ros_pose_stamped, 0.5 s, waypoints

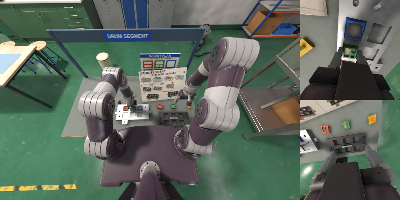R 352 -251 231, 0 0 -100, 0 -100 0, 94. L 396 148 46, 0 0 -100, -100 1 0, 45. Base. Camera 9 -2 884, 48 -1 -88, -2 -100 0
right_pose: {position: {x: 0.3523, y: -0.2508, z: 0.2311}, orientation: {x: -1.000, y: 0.000, z: 0.002, w: 0.001}}
right_gripper: {position: 0.0940}
left_pose: {position: {x: 0.3960, y: 0.1484, z: 0.0461}, orientation: {x: -0.705, y: 0.710, z: 0.001, w: 0.001}}
left_gripper: {position: 0.0453}
base: {forward: 0.0000, left: 0.0000, turn_left: 0.000}

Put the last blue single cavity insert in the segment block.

right_pose: {position: {x: 0.3525, y: -0.2509, z: 0.2309}, orientation: {x: -1.000, y: 0.000, z: 0.002, w: 0.001}}
left_pose: {position: {x: 0.3960, y: 0.1478, z: 0.0565}, orientation: {x: -0.704, y: 0.710, z: 0.001, w: 0.001}}
left_gripper: {position: 0.0496}
base: {forward: -0.0001, left: -0.0001, turn_left: 0.000}
